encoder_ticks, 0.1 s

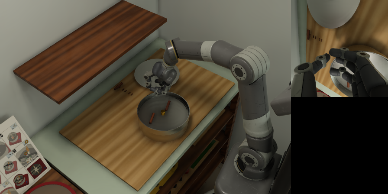R joints 10 11 -12 109 1 53 130, 590 -152 135, 31 4 -95, -94 -10 -31, 16, tips 0 -41 176, 30 -17 152, 0 -2 169, -30 -17 151. Torso joints 615. Base. Camera 4 872 1321, 37 -58 -73, -86 -50 -4
2157,2170,1913,3283,2061,2653,3526,16,0,-41,176,30,-17,152,0,-2,169,-30,-17,151,615,0,0,2048

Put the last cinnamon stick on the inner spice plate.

2158,2251,1906,3193,2074,2652,3558,16,0,-41,176,30,-16,152,0,-2,169,-30,-17,151,615,0,0,2048
